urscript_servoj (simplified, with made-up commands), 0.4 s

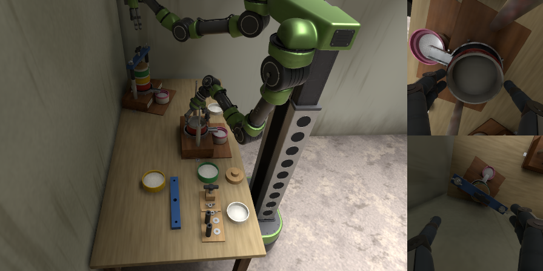R joints 32 65 60 -23 -92 -150, 661 -642 514, 0 0 -100, -34 94 0, 124, tips 0 -71 146, 12 70 147, -12 70 147. L joints -67 11 94 -41 -99 -103, 322 -174 157, 0 0 -100, 95 31 0, 103, tips 0 61 145, 12 -59 146, -12 -59 146. Torso joints 649. Base. Camera 454 1000 1135, -11 -73 -68, -99 10 6
right: servoj([0.5656, 1.1431, 1.0548, -0.4079, -1.6075, -2.6197])
right: rq_move(4)
right: set_thumb([0.000, -0.071, 0.146])
right: set_index([0.012, 0.070, 0.147])
right: set_middle([-0.012, 0.070, 0.147])
left: servoj([-1.1780, 0.1939, 1.6358, -0.7077, -1.7206, -1.7949])
left: rq_move(47)
left: set_thumb([0.000, 0.061, 0.145])
left: set_index([0.012, -0.059, 0.146])
left: set_middle([-0.012, -0.059, 0.146])
set_torso([0.649])
set_base([0.000, 0.000, 0.0000])

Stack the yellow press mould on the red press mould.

right: servoj([0.5653, 1.1437, 1.0531, -0.4082, -1.6066, -2.6191])
right: rq_move(5)
right: set_index([0.012, 0.070, 0.146])
left: servoj([-1.0967, 0.2906, 1.6988, -0.7338, -1.7866, -1.9537])
left: rq_move(0)
left: set_thumb([0.000, 0.074, 0.145])
left: set_index([0.012, -0.073, 0.146])
left: set_middle([-0.012, -0.073, 0.146])
set_base([0.000, 0.000, -0.0001])
